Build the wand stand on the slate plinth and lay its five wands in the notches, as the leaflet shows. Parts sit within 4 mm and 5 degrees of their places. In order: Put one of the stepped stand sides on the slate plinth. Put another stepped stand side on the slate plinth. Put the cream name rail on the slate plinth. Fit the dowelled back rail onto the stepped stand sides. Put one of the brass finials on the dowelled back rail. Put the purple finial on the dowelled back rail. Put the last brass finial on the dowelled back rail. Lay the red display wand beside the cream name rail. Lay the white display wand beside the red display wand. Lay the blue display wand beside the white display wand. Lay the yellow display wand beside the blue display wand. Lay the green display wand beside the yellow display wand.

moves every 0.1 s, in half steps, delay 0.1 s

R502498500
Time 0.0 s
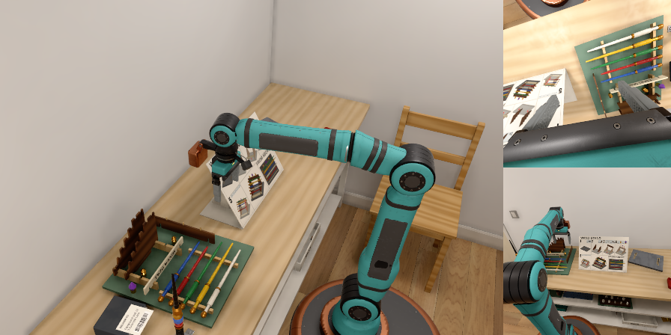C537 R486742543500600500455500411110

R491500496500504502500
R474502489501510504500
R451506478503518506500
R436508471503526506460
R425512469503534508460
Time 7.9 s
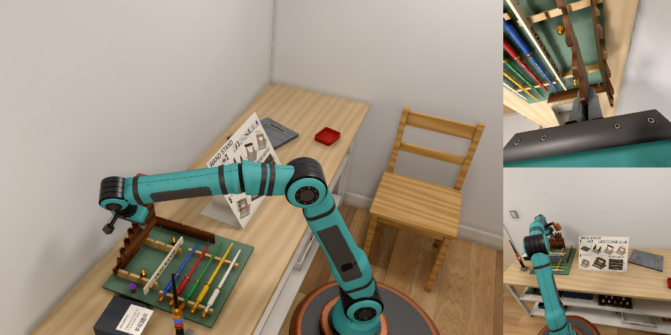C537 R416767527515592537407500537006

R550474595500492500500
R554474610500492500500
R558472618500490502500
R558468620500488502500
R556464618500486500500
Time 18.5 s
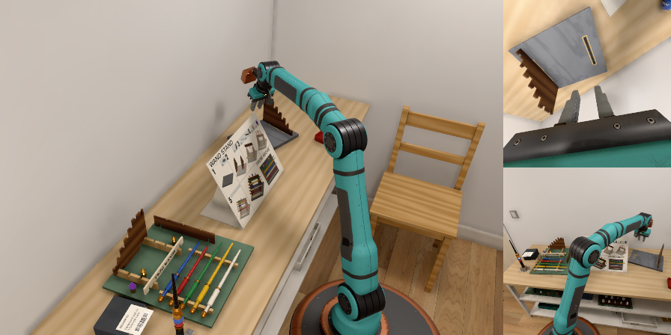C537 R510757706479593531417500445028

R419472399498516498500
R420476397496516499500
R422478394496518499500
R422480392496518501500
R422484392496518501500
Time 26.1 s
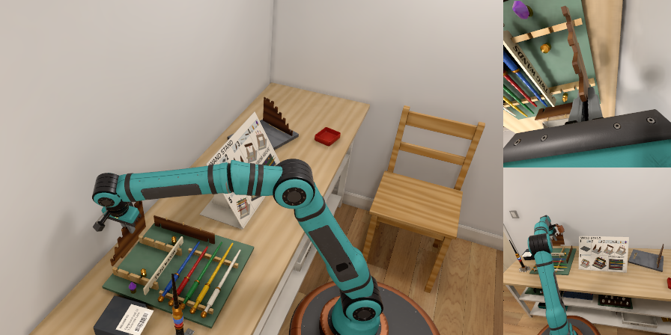C537 R405774529510596525407500537006

R502476502
hold
hold
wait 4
R502478502
R505460507
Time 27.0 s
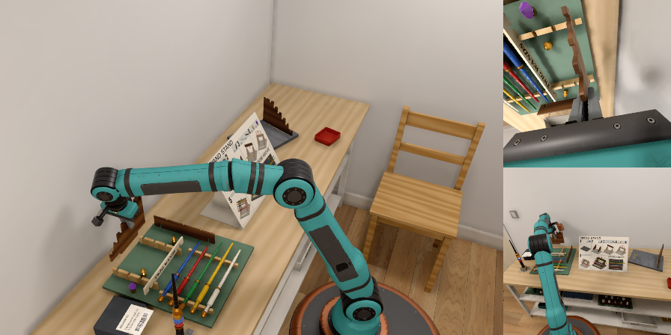C537 R405770529510596525407500537006

R515440526500498500500
R525432548500494500500
R537426571500492500500
R548424585500490500500
R556426594500490500500
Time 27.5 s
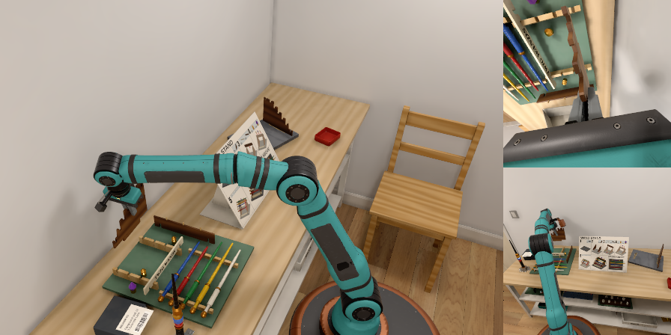C537 R408759536509596525406500535006

R560428597500488502500
R562434596500488500500
R565436598500486500500
R567440600500486500500
R571440599500486500500
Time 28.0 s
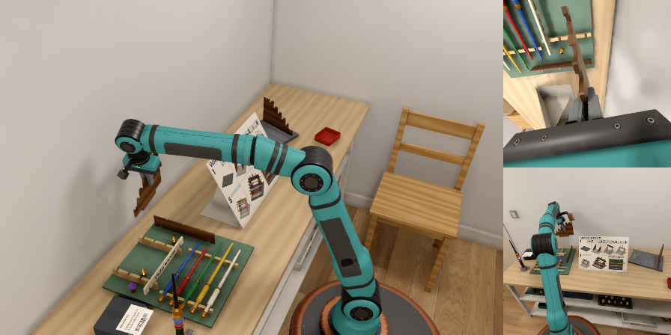C537 R421744558507597525403500526006

R573444599500486500500
R573446599500484500500
R573450601500484500500
R575450600500484502500
R575454600498484502500
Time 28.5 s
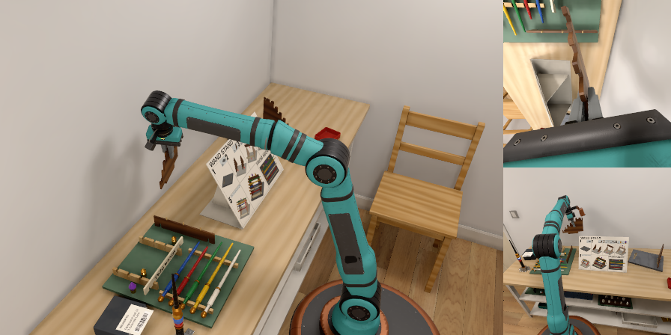C537 R436732580504597525401500514006

R577456598498482500500
R579458600500482500500
R579460600500482500500
R581462599500482500500
R581464599500482500500
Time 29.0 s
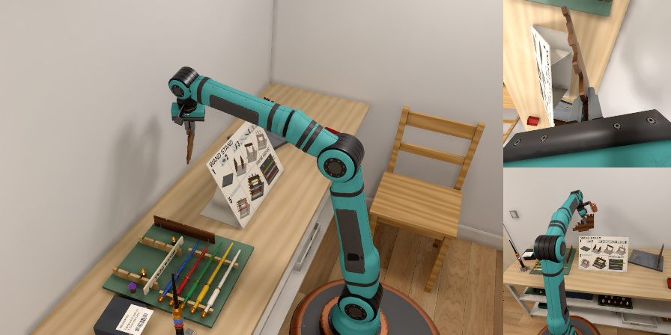C537 R453723603499597524400499500006

R579468600500482500500
R579470600500482500500
R581474599502482500500
R583476599502482500500
R583478599502482500500
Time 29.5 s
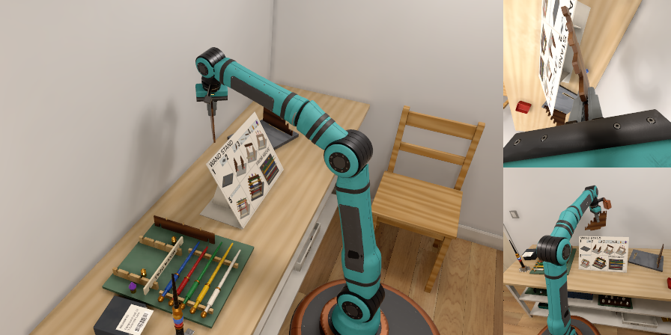C537 R471716626496597522401499485006

R581482601502482500500
R579486601502482500500
R579490601502482500500
R579494601502482500500
R579498601502482500500
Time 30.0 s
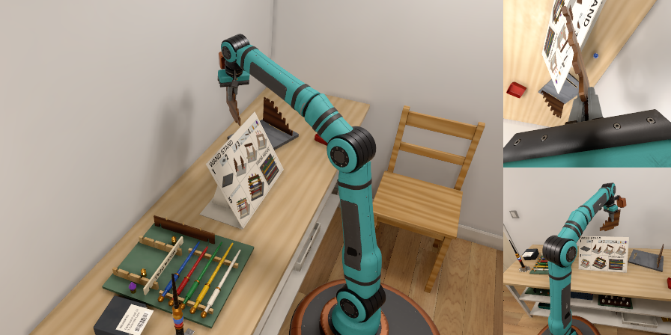C537 R489713649493597522404499471006

R577506602502482500500
R575510602502482500500
R572520605502482500500
R568528606502482502500
R562538605502482502500
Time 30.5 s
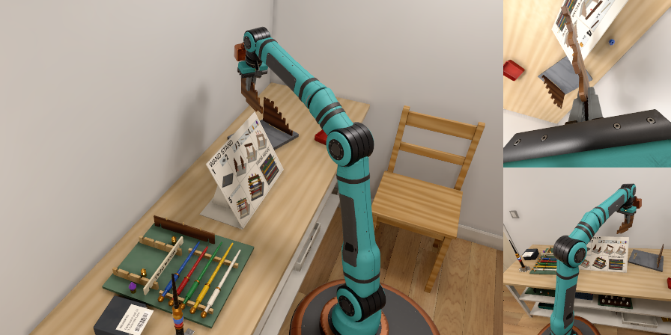C537 R506715673489597522409500458006

R555550602504484501500
R542564596504484499500
R531578590502484500500
R513590581502484500500
R496602570502486502500
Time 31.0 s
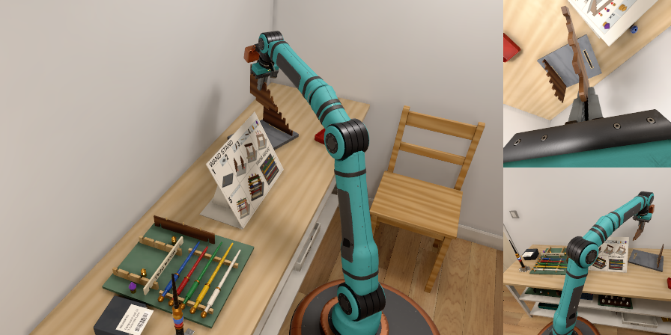C537 R517728697486597521416500446006

R479610555502488502500
R469612542502488502500
R459614530500488500500
R451614519500488500500
R449612509500488500500
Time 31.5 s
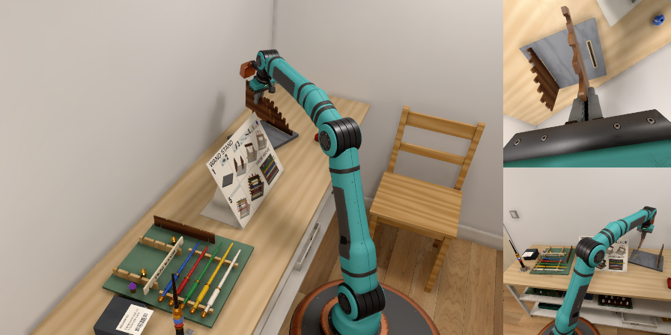C537 R513753710483596521422500437006

R450608503500490500500
R461594499500492502500
R473582497500494502500
R489562498
R495542497
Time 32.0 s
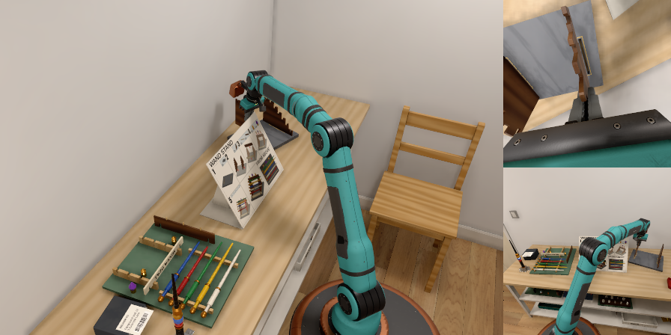C537 R503777712481596519427499431006

R500522498
hold
hold
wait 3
R499496494
hold
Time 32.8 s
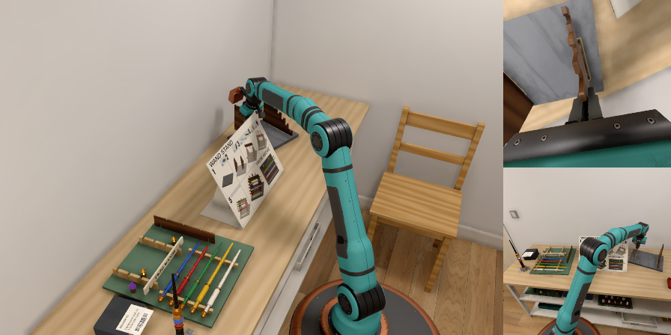C537 R502784712481596519428499431006

hold
hold
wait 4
R502502498502498498500
R501508496
R499514496
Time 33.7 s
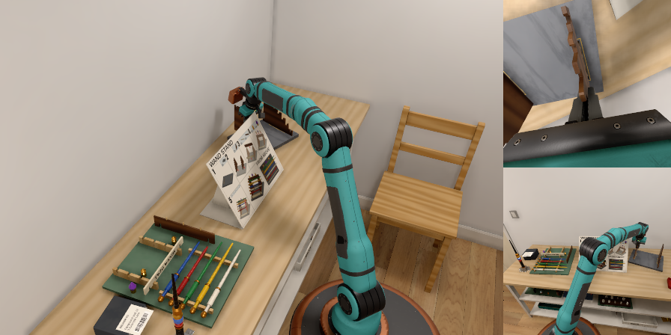C537 R502784711482596519428500431006

R500514498
R502514498
R502516498
R502520498
R502522498
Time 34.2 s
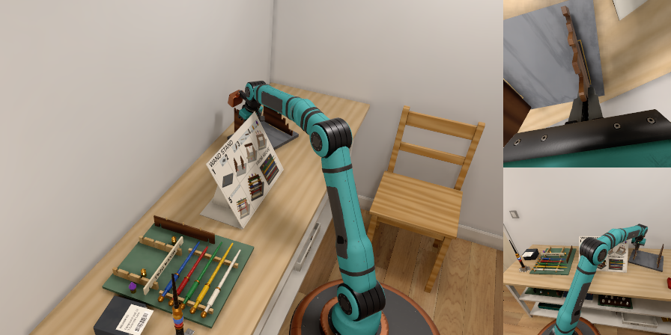C537 R502788711482596519428500431006

R502524498
hold
hold
R503520495
hold
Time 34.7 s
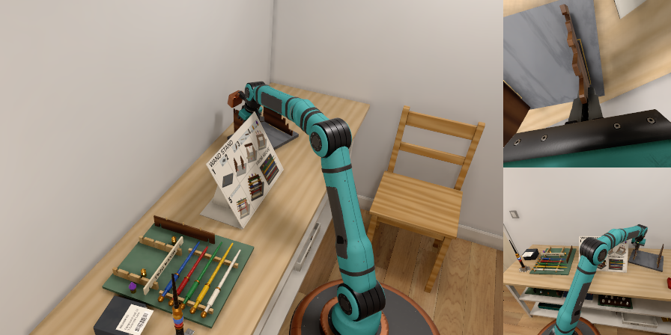C537 R501788711482596520428500430006

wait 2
R503502495
R503490495
R501478496
R501468496
R500474498
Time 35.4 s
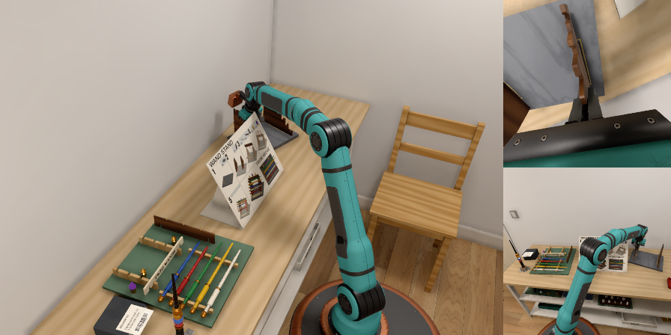C537 R502788711482596519428500431006

hold
hold
hold
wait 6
R502496498502500502500
R502498498505500503500
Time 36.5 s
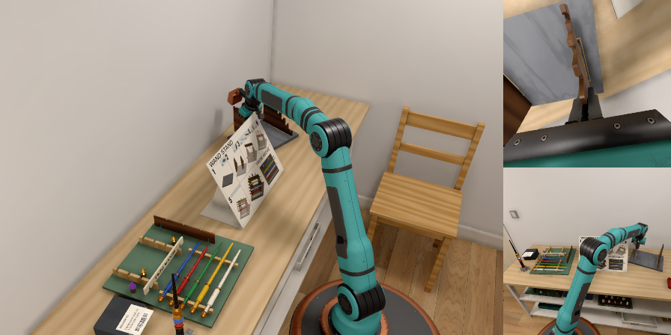C537 R501785711482596519428500430006

R504500497505500505500
R503500495505500505500
R502504498
R501508496503502504500
R502512498
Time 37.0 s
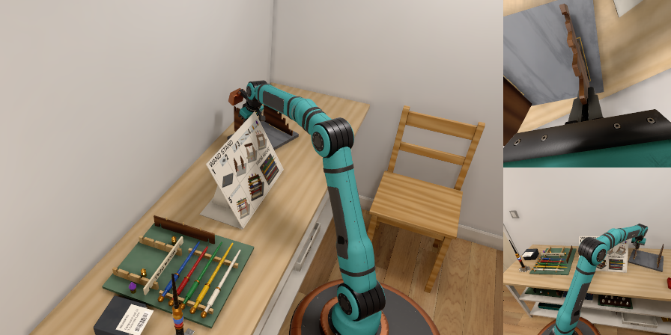C537 R502786711479595522428500430006

R502514498
R502518498
R500522498
R502516498
hold
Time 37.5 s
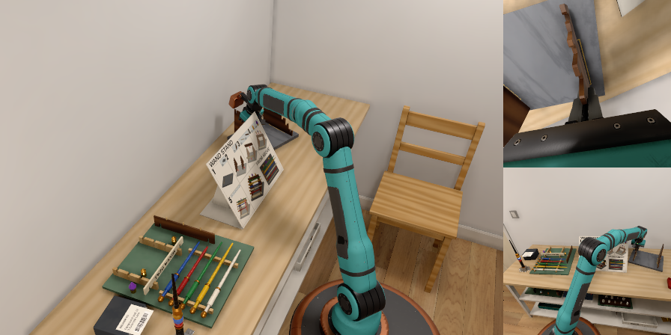C537 R502790711478595523427500431006

R502498498
hold
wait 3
R500498498502500500516
hold
hold
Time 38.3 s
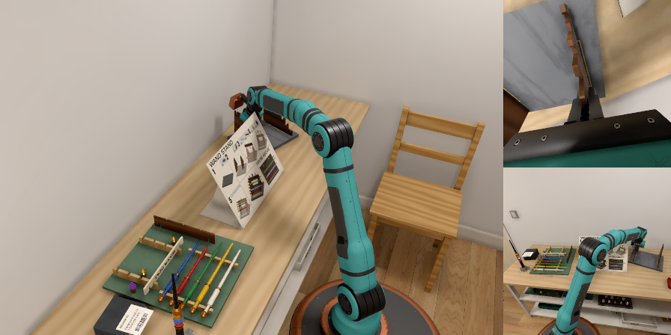C537 R502792711478595523428500431018

hold
hold
hold
hold
hold
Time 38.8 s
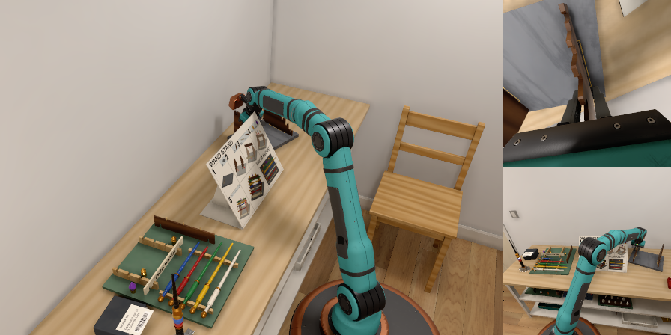C537 R502792711478595523428501431022

hold
R505480495
R510460490
R515432483
R518414474500498500500
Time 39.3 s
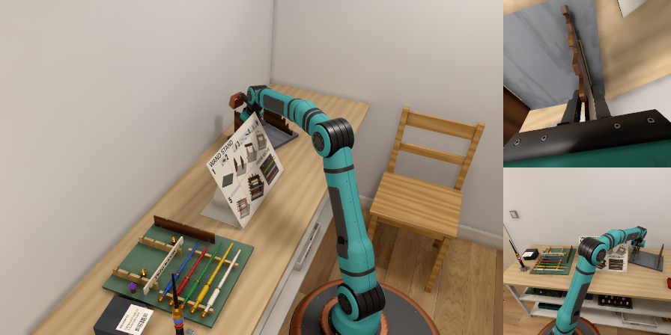C537 R502789711478595524428501431022

R512398465500494500500
R501390451500488500500
R482390436500484502500
R470396422500480502506
R460406412500476502500
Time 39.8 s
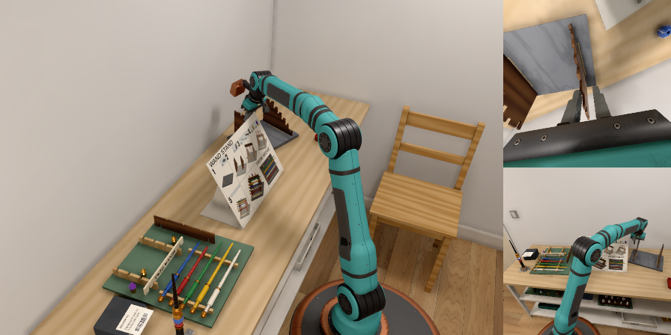C537 R503768702477595522432501427022

R455412407500474502500
R452420401500472502500
R449426397500470502500
R448434392500468502500
R447440390500468502500
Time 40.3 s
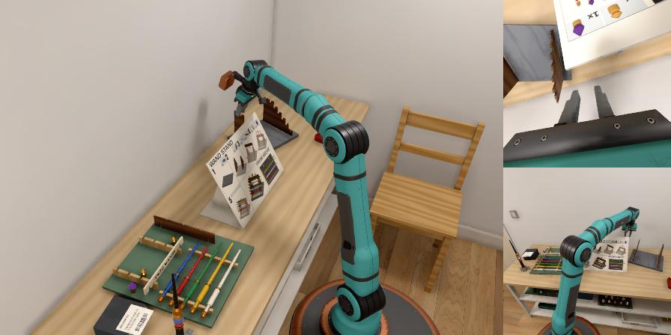C537 R493749682472594518448501415028

R449446385500466502500
R448454383500466502500
R448460379500464502500
R447466377498464502500
R447472377498462502500
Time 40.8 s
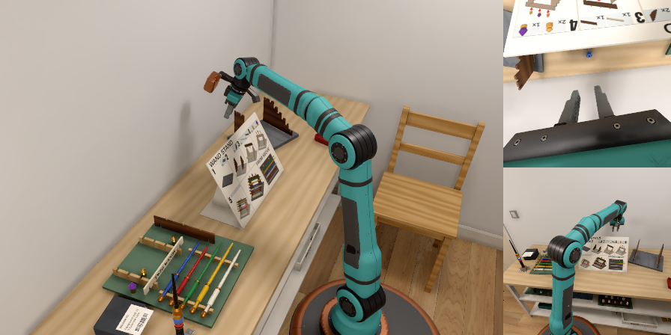C537 R481738656467594510472501404028

R447478375498462502500
R447484373498460502500
R449488373499460504500
R451494373499460504500
R453500372499460504500
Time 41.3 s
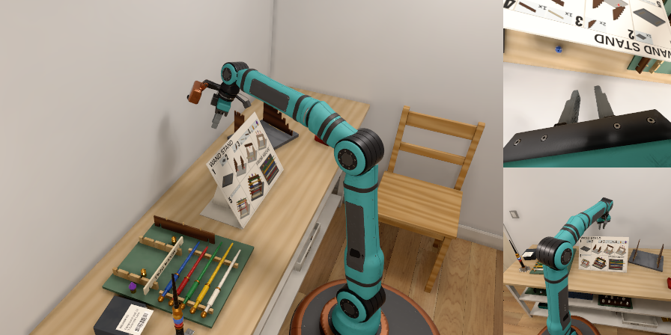C537 R469733629464593500502501400028

R450506371498460502500
R451512373498460502500
R453516372498460502500
R454520372497460505500
R457526374497460505500
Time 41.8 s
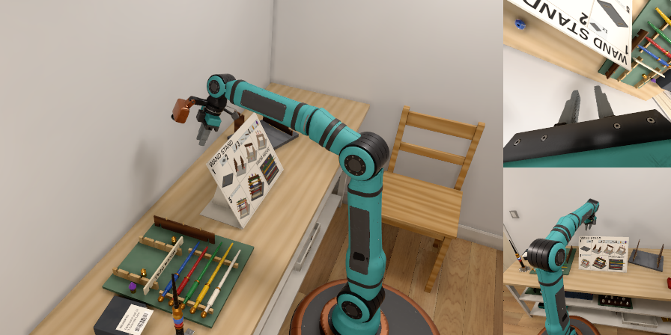C537 R458735600464593488533501406028

R459532375497462505500
R461536375497462505500
R461540377496462503500
R464546379496464503500
R464550380494464503500
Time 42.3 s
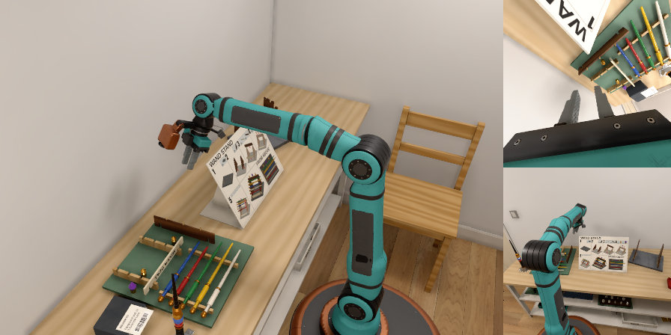C537 R449742572467591476560501420028

R468556382494466503500
R469560384496466503500
R471566387496468503500
R474570391496470503500
R479578396496472501500
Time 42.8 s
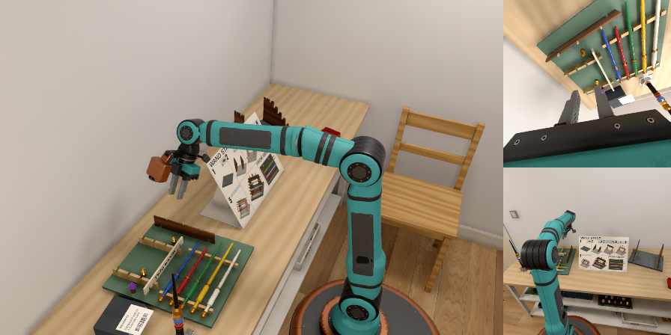C537 R441755546473590466579501439028

R482584402496472501500
R486588409496474501500
R489588419496478503500
R494582434498482502500
R497574450498486500500
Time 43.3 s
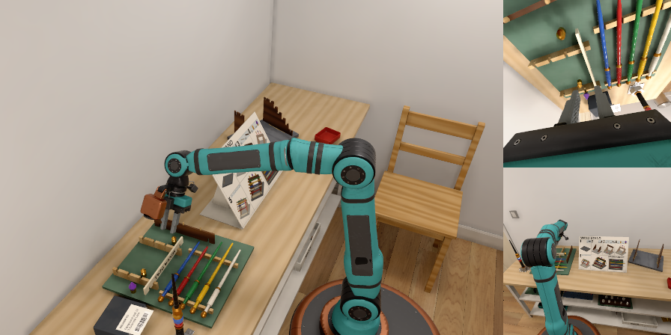C537 R436774524480589459590500457028

R496556466
R496538480
R498520490
hold
hold
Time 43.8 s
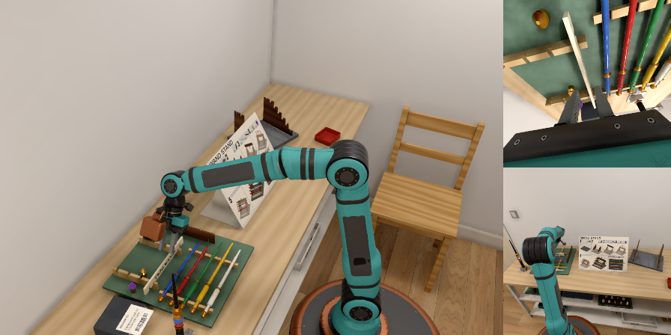C537 R435787516483589458593500462028

hold
hold
hold
R502498502
R503498504
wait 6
R501512492
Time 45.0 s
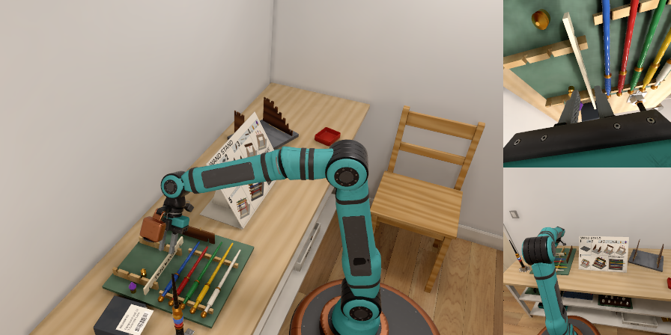C537 R435787516483589457593500462028

R497528482
R493544475
R493548475
R494544479
R497534482
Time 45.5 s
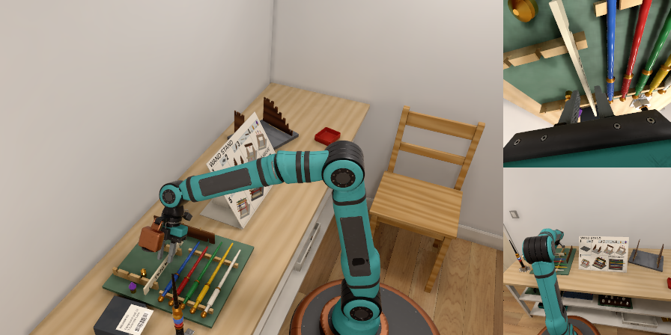C537 R434795512483589458593500462028

R498518490
hold
hold
hold
R502498502500498502472
hold
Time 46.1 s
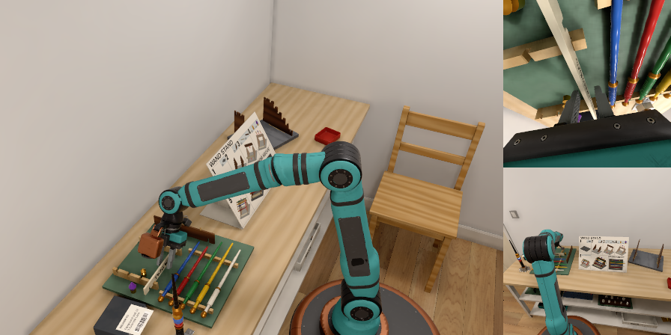C537 R433799510483589457593500462028

hold
R502496500
hold
hold
R502486500
R502468502
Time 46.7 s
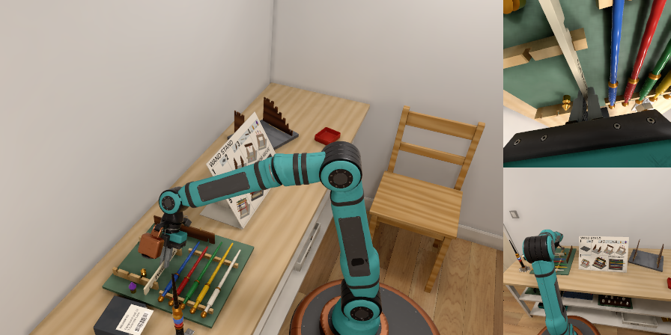C537 R433799510483589458593501463005

R502448502
R502432502
R502432500
R502442500
R502460500
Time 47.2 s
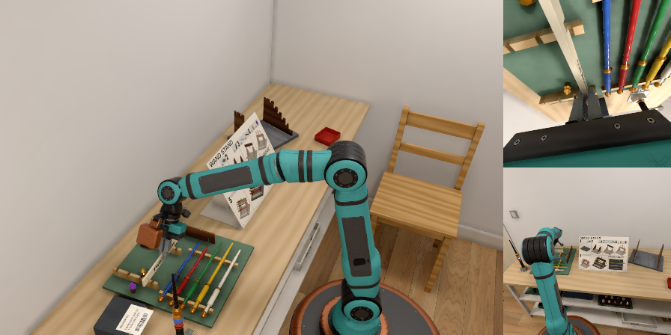C537 R433787510482589458593501463005

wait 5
R502496502
hold
hold
R501480504
R498462511500502500500
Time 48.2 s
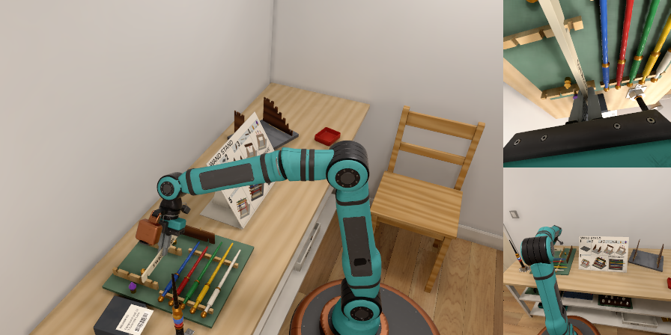C537 R433784510483589458593501463005

R488454537
R480462567
R477472598500504500500
R483476619
R493476629500506500500
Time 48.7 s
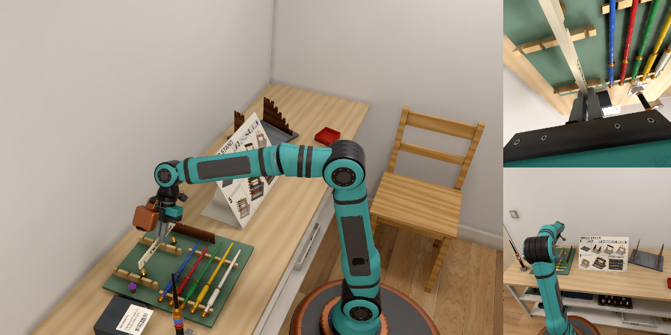C537 R430777520482589458592500462005

R500478634
R506482635500506500500
R512480634500506500500
R516482633500506500500
R520480633502506500500
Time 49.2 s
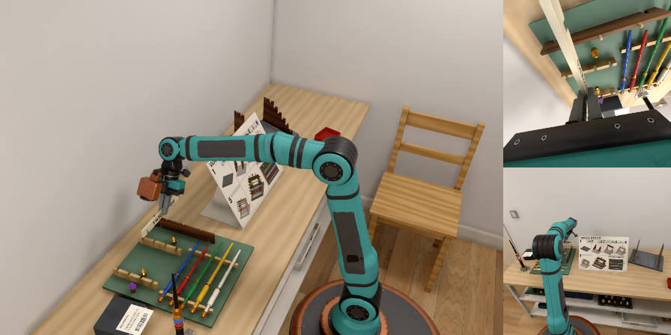C537 R429772550480588458591500458005

R524480632502506500500
R527480629502508500500
R529482629500508500500
R531482628500508500500
R536480630500506500500
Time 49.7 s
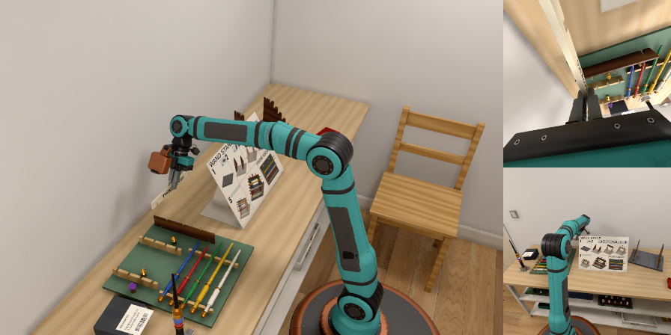C537 R434769580478588459588500453005

R539482627502506500500
R541482627502508500500
R543482624502508500500
R547482624500508500500
R547484624500508500500
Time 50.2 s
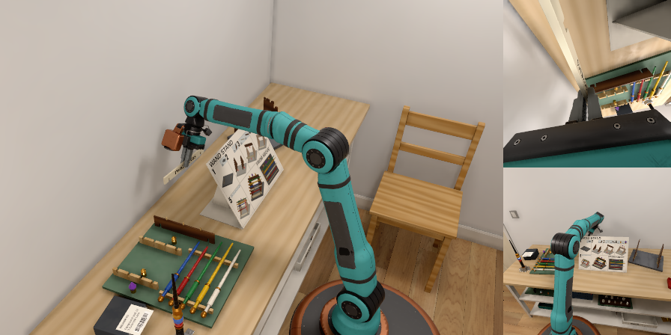C537 R443765609476588460586500448005

R551484623500508500500
R552486621502508500500
R556486620502508500500
R560486617502508500500
R562488617500506500500
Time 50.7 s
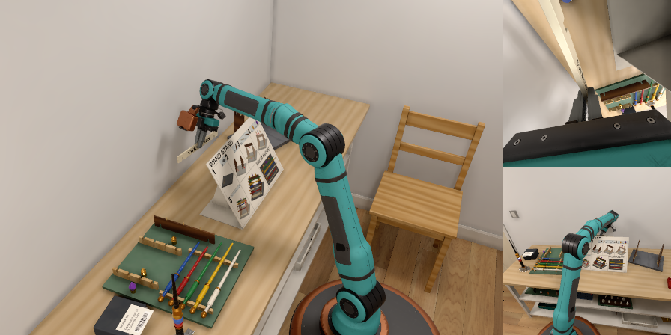C537 R454762637473588462582500443005

R565490614500506500500
R567492612500508500500
R571492611502508500500
R575494608502508500500
R578498608502508500500
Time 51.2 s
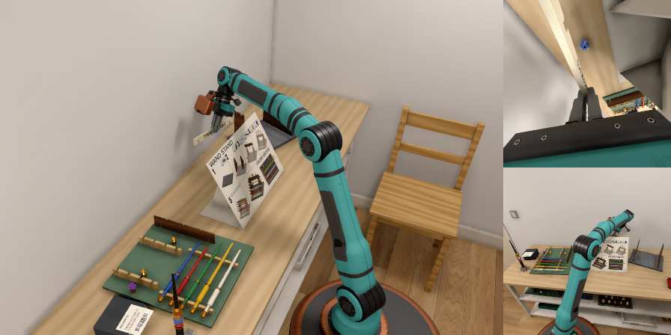C537 R469760664471588463579500439005

R582502603500508500500
R585504600500506498500
R590506595500506498500
R594510591502506500500
R601516585502506500500
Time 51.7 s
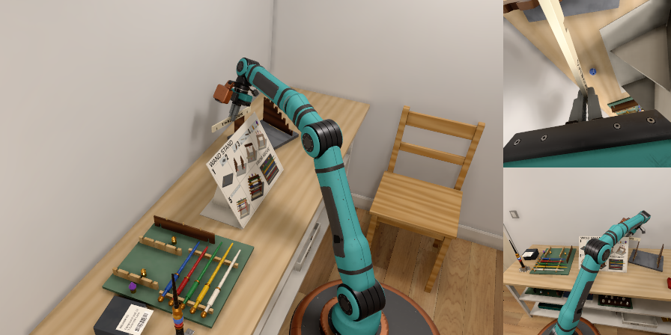C537 R487761688469588464575500434005

R604522579502506500500
R608530570502506498500
R612536559502506498500
R613544542502506498500
R615552530500506500500
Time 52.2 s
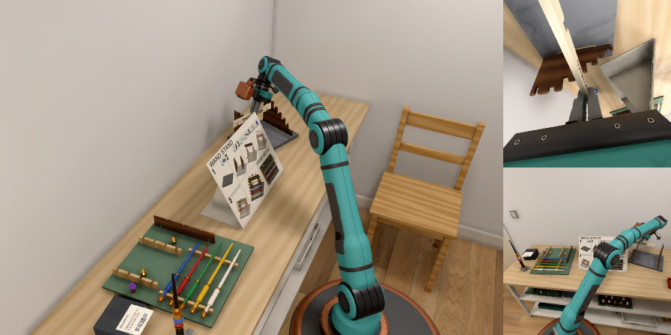C537 R511767706468589467572500431005

R610564513
R602570500500504500500
R577572488
R556568484502502498500
R530556486
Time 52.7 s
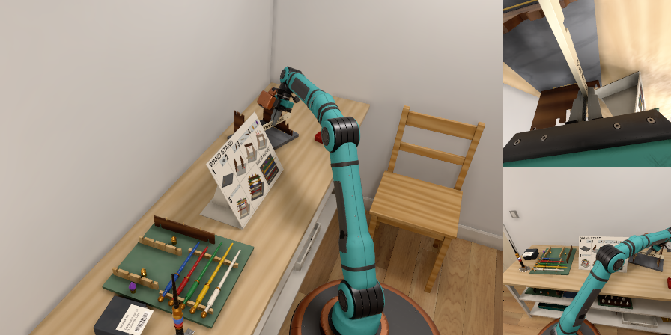C537 R534782710466588468570501428005

R513540494
R504522497
R500508498
hold
hold
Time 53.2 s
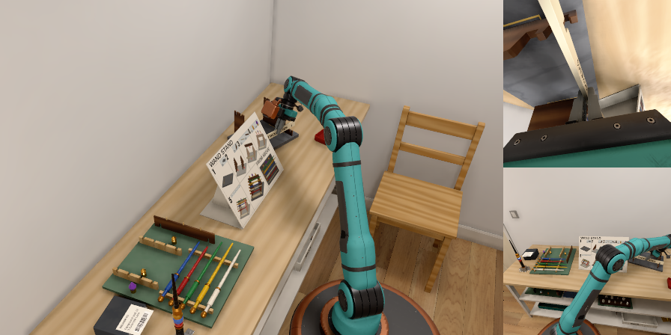C537 R538791708467589468569500428005

hold
hold
hold
R501496496
R499496494
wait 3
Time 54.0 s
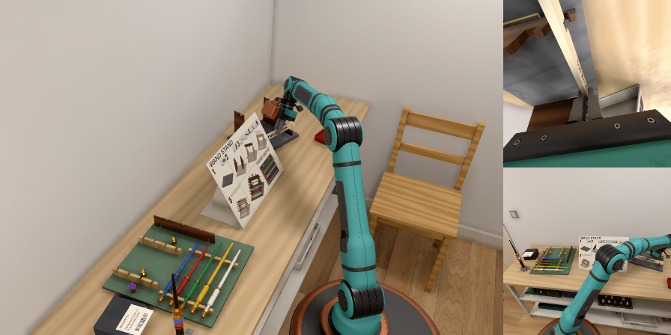C537 R538791708467589468569500428005

hold
R502496498
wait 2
R502502498500502500500
R502510498
R502514498
R500516498
R500516498
R501520496
